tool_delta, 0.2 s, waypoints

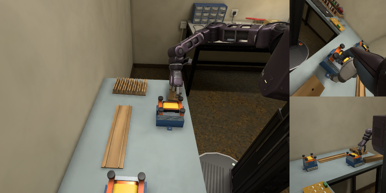R 169 540 650, -1 100 0, 3 0 -100, 39, tips 12 13 104, 16 63 104, 5 65 105, -9 34 55, -18 33 50. Base. Camera 662, 0 66 75, 100 -1 0

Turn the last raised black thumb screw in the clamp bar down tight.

R525500500500500499499t500500500i504498500m500500500r500500500l500500500 B500500500
